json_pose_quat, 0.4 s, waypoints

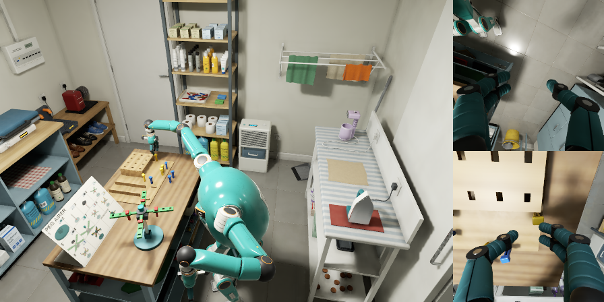R 347 -749 940, -1 1 -100, -40 -92 -1, 33, tips 0 -26 145, 12 25 146, -12 25 146. L 295 465 1042, 1 1 -100, 16 99 1, 59, tips 0 39 145, 12 -37 146, -12 -37 146. Base. Camera 322 1119 2201, -23 -78 -58, -96 29 -2
{"right": {"position": [0.347, -0.749, 0.940], "rotation": [0.004, -0.979, 0.204, 0.006], "gripper": 0.033, "thumb": [0.000, -0.026, 0.145], "index": [0.012, 0.025, 0.146], "middle": [-0.012, 0.025, 0.146]}, "left": {"position": [0.295, 0.465, 1.042], "rotation": [0.005, 0.081, 0.997, 0.004], "gripper": 0.059, "thumb": [0.000, 0.039, 0.145], "index": [0.012, -0.037, 0.146], "middle": [-0.012, -0.037, 0.146]}, "base": [0.000, 0.000, 0.000]}

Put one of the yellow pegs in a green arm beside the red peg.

{"right": {"position": [0.346, -0.768, 0.936], "rotation": [0.000, -0.979, 0.205, 0.005], "gripper": 0.034, "middle": [-0.012, 0.026, 0.147]}, "left": {"gripper": 0.060, "index": [0.012, -0.038, 0.146], "middle": [-0.012, -0.038, 0.146]}}
